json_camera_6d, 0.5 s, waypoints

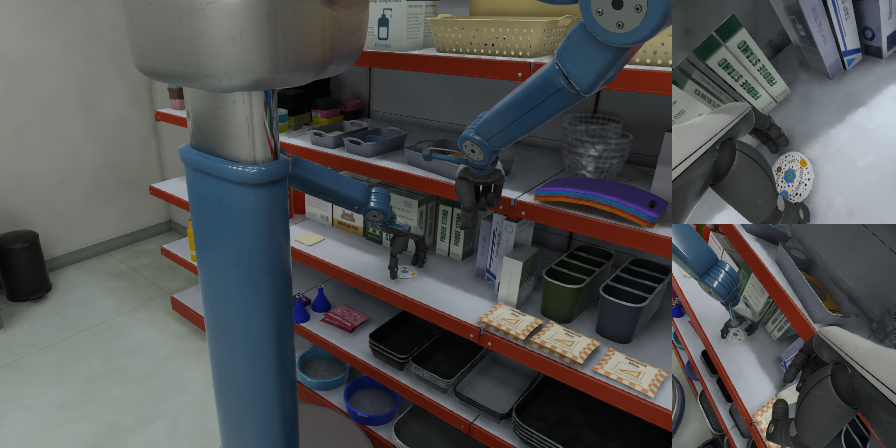R 313 3 1227, 2 92 39, 25 -38 89, 15, tips 24 41 155, 25 92 156, 9 62 105, -14 57 94, -30 56 85. L 228 141 1642, 1 92 39, -73 28 -62, 95, tips 21 -8 177, 33 -124 178, 8 -124 177, -14 -57 93, -31 -56 84. Camera 809, -1 -92 -40
{"right": {"position": [0.313, 0.003, 1.227], "rotation": [-0.967, -0.086, 0.239, 0.254, -0.384, 0.888], "gripper": 0.015, "thumb": [0.024, 0.041, 0.155], "index": [0.025, 0.092, 0.156], "middle": [0.009, 0.062, 0.105], "ring": [-0.014, 0.057, 0.094], "little": [-0.030, 0.056, 0.085]}, "left": {"position": [0.228, 0.141, 1.642], "rotation": [0.683, 0.279, -0.675, -0.730, 0.279, -0.623], "gripper": 0.095, "thumb": [0.021, -0.008, 0.177], "index": [0.033, -0.124, 0.178], "middle": [0.008, -0.124, 0.177], "ring": [-0.014, -0.057, 0.093], "little": [-0.031, -0.056, 0.084]}}

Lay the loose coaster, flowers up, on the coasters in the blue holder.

{"right": {"position": [0.314, 0.003, 1.227], "rotation": [-0.967, -0.086, 0.239, 0.254, -0.383, 0.888], "gripper": 0.015, "thumb": [0.024, 0.041, 0.155], "index": [0.024, 0.092, 0.157], "middle": [0.009, 0.062, 0.105], "ring": [-0.014, 0.057, 0.094], "little": [-0.029, 0.056, 0.084]}, "left": {"position": [0.225, 0.141, 1.639], "rotation": [0.681, 0.280, -0.676, -0.732, 0.268, -0.626], "gripper": 0.075, "thumb": [0.021, -0.019, 0.177], "index": [0.033, -0.112, 0.178], "middle": [0.009, -0.112, 0.178], "ring": [-0.014, -0.057, 0.093], "little": [-0.030, -0.056, 0.084]}}
